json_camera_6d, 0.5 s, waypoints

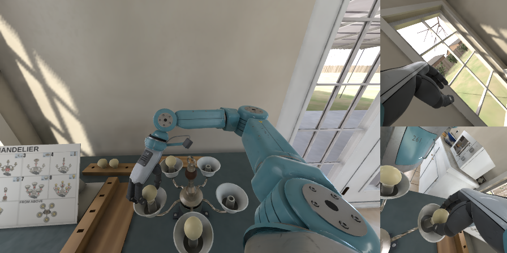R -122 199 381, 0 90 44, -56 36 -75, 37, tips 15 20 124, 21 71 125, 4 72 125. L -621 -48 -275, -47 60 65, 67 72 -19, 30, tips 16 -24 124, 21 -69 125, 4 -69 125. Base. Head -54 25. Camera 540, 0 -91 -42
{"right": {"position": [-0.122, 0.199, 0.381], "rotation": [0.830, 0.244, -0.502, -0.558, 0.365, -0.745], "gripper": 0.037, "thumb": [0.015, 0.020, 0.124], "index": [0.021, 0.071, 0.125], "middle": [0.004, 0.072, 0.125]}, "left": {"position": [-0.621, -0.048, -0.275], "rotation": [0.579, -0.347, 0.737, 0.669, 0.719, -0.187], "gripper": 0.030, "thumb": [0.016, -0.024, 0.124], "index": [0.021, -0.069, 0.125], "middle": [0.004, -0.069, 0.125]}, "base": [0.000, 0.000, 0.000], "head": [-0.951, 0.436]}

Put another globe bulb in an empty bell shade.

{"right": {"position": [-0.124, 0.200, 0.380], "rotation": [0.163, 0.426, -0.890, -0.987, 0.073, -0.146], "gripper": 0.022, "thumb": [0.018, 0.040, 0.119], "index": [0.020, 0.059, 0.122], "middle": [0.004, 0.065, 0.123]}, "left": {"position": [-0.621, -0.048, -0.275], "rotation": [0.579, -0.347, 0.738, 0.669, 0.719, -0.187], "gripper": 0.030, "thumb": [0.016, -0.025, 0.124], "index": [0.021, -0.069, 0.125], "middle": [0.004, -0.069, 0.125]}, "base": [0.000, 0.000, 0.000], "head": [-0.950, 0.436]}
